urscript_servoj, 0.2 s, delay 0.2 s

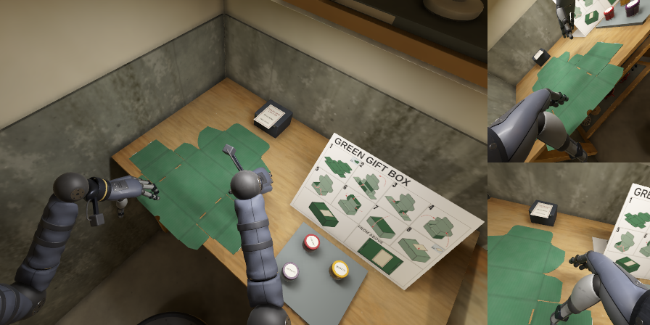R joints 42 9 -34 86 12 -87 73, 646 -69 969, 7 39 -92, 85 -51 -16, 96, tips 15 -12 123, 21 106 124, 4 106 125, -13 107 122, -28 104 102. L joints 5 15 3 124 33 -94 -19, 449 213 938, 0 0 -100, -85 53 0, 96, tips 15 12 123, 21 -106 124, 4 -106 125, -13 -107 122, -28 -104 102. Torso joints 773. Base. Camera 242 -206 1714, 53 20 -83, 40 -92 3
servoj([0.7290, 0.1579, -0.5905, 1.4985, 0.2075, -1.5212, 1.2656]) # right
rq_move(0) # right
set_thumb([0.015, -0.012, 0.123]) # right
set_index([0.021, 0.106, 0.124]) # right
set_middle([0.004, 0.106, 0.125]) # right
set_ring([-0.013, 0.107, 0.122]) # right
set_little([-0.028, 0.104, 0.102]) # right
servoj([0.0793, 0.2552, 0.0492, 2.1682, 0.5772, -1.6382, -0.3316]) # left
rq_move(0) # left
set_thumb([0.015, 0.012, 0.123]) # left
set_index([0.021, -0.106, 0.124]) # left
set_middle([0.004, -0.106, 0.125]) # left
set_ring([-0.013, -0.107, 0.122]) # left
set_little([-0.028, -0.104, 0.102]) # left
set_torso([0.773])
set_base([0.000, 0.000, 0.0000])

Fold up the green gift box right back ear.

servoj([0.7533, 0.2001, -0.6200, 1.4370, 0.2685, -1.4406, 1.3176]) # right
rq_move(42) # right
set_thumb([0.015, 0.000, 0.124]) # right
set_index([0.021, 0.092, 0.125]) # right
set_middle([0.004, 0.094, 0.125]) # right
set_ring([-0.013, 0.094, 0.122]) # right
set_little([-0.028, 0.096, 0.106]) # right
servoj([0.0169, 0.2469, 0.0450, 2.1899, 0.5642, -1.5923, -0.3518]) # left
set_thumb([0.015, 0.010, 0.124]) # left
set_index([0.021, -0.104, 0.125]) # left
set_middle([0.004, -0.103, 0.125]) # left
set_ring([-0.013, -0.103, 0.122]) # left
set_little([-0.028, -0.101, 0.103]) # left
set_torso([0.774])
set_base([0.000, 0.000, 0.0005])
